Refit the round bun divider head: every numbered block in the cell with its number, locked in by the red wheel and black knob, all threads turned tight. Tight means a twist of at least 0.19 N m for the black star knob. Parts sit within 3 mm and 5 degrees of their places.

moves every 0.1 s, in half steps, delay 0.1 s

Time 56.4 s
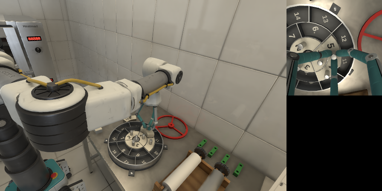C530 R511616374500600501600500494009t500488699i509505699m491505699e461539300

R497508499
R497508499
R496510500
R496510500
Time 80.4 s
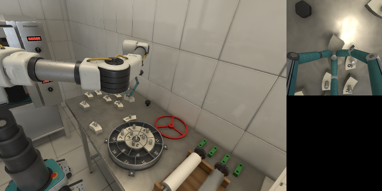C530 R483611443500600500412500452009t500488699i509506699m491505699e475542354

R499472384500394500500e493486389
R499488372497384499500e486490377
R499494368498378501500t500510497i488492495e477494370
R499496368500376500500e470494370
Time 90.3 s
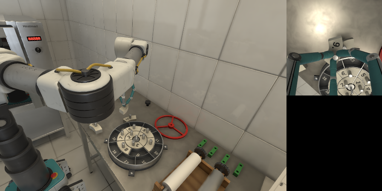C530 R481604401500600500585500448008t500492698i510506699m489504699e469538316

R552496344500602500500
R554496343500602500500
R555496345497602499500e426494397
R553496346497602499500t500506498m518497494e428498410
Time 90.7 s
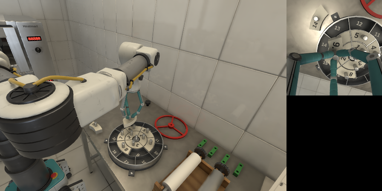C530 R490604376500600501543501410008t500493698i510506699m489505699e458537295

R550498352497598499500e430502420
R544500370500586500500
R534510393500570500500
R522528430498548501500
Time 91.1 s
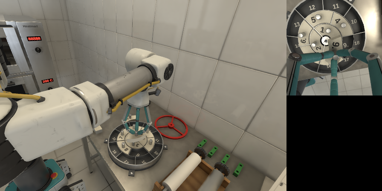C530 R498605353500600500491500400008t500493698i510506699m489506699e446537282

R513544458497528499500
R504548482
R500540491t500504499i484496495
R497522499
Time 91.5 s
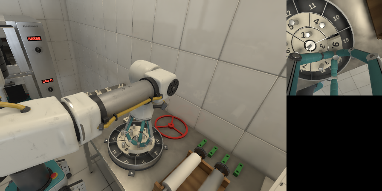C530 R501611346500600500475499403008t500493698i510506699m489506699e443536278

R496510500
Ri484495494m518497493
hold
hold
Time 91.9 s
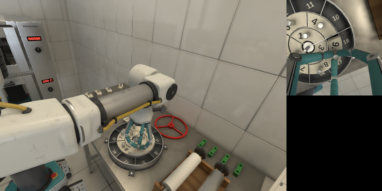C530 R501614345500600499475499403008t500493699i511506699m490507699e443536278

R498496501i483496494m518496494
R498498504499498498500
R498498505496496498500t500503499m517495494
R497500506494494497500
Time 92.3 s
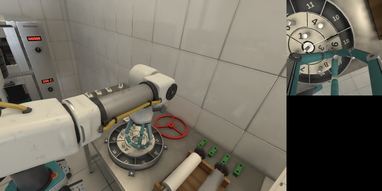C530 R501614346500600499475499403009t500493699i511506699m490507699e443536278

R497500506494494497500i482497494
R496502505495494498500
R497506502
R497506502
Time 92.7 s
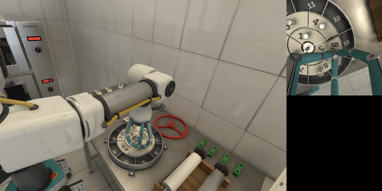C530 R501615346502600496478496402009t500492699i511506699m490507699e444536279

R496508500
R496508498
R497496499
R496496498i483497494
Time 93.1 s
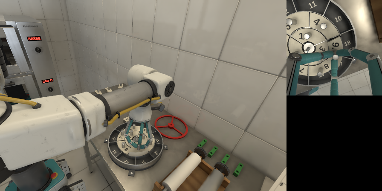C530 R501615347502600496479496402008t500492699i510506699m490506699e445536280

hold
hold
hold
R497498499
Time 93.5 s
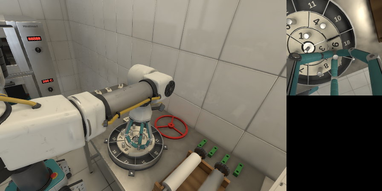C530 R501615347502600495479496402009t500492699i511506699m490506699e445536280

hold
R496494498
R496488498
hold
R496488500
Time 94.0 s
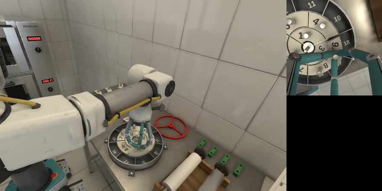C530 R501615346501600495479496402009t500492699i511506699m490506699e444536280

R497492502
hold
hold
hold
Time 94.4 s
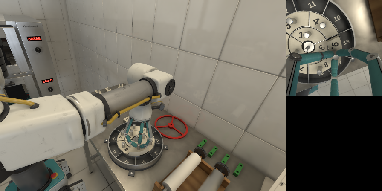C530 R501614346501600495479496402009t500492699i510506699m490506699e444536280

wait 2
R497496499502504499500
R497498499504506500500t500503499
R496498498504508500500
R496498498504510500500
R496500498503508498500
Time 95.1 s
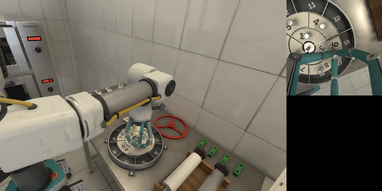C530 R501614346501600497476498403009t500492699i510506699m490506699e444536279

R497502499
R497504499
R497504499
hold
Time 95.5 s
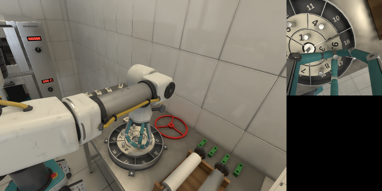C530 R501615346502600499473499404009t500492699i510506699m490506699e443536278

R497502499
R497502499
R497502499
R496502500
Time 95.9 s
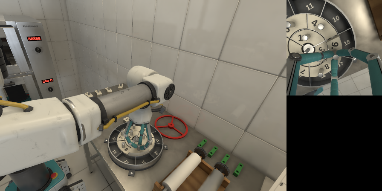C530 R501616346502600499473499404009t500492699i510506699m490506699e443535278

R496502500
R496506500
R498508501
R498510501
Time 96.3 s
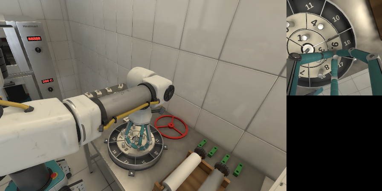C530 R501617346502600499473499404009t500492699i510506699m490506699e443535278

R497510499
R496512500
R496512500
R496510500
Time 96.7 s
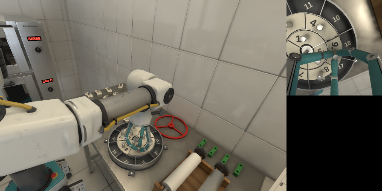C530 R501619346502600499473499404009t500492699i510506699m490506699e443535279

hold
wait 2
R497500499t500501500i490498497m510498497
R497496499t500501500i499500500m501500500
R497484499t500499500i501500500m499500500
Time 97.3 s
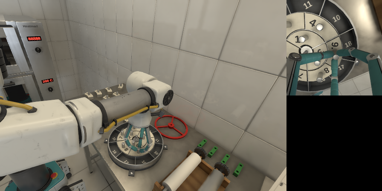C530 R501620346502600499473499404009t500492699i511506699m490507699e443535279

R497468502t500498500i501501500m499501500
R492454507500502500500t500497500i501501500m499501500
R488448519500504500500t500497500i502502500m498502500
R473460543500512500500t500491500i507504500m493504500
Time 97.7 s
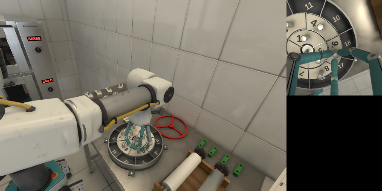C530 R501617347502600499473499404013t500489699i513507699m488507699e443535279

R460476571501518502500t500490500m493503500
R443488603501526502500t500492500
R431494626501532502500
R423496640500538500500
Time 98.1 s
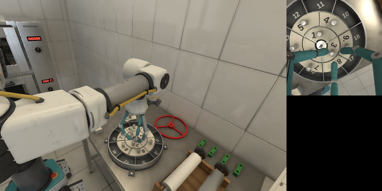C530 R496612356502600499464499407031t500479699i519511700m481511699e447535282

R420498644500540500500
R420498646501540502500
R420498646503540501500
R418496647503538501500e566514612
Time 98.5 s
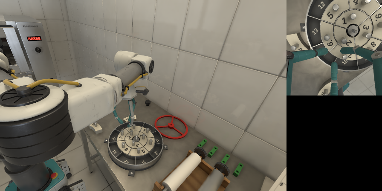C530 R484612379501600498445499416032t500478699i520511700m481511699e458537295

R418496647503540501500e562510621
R417496646501540502500e557504633
R419496645500540500500e550506637
R419496645502540499500
